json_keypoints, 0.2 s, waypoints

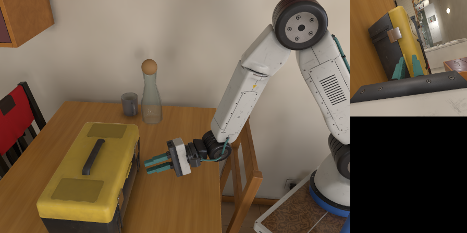R 639 422 938, 41 89 -18, 24 9 97, 19. Camera 69 784 1571, 64 -53 -55, -64 -77 0
{"arm": {"points": [589.3, 315.3, 959.6, 634.4, 420.7, 919.0, 643.7, 424.0, 956.9]}}

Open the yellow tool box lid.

{"arm": {"points": [590.7, 310.9, 936.2, 646.5, 415.1, 908.0, 650.1, 416.4, 946.9]}}
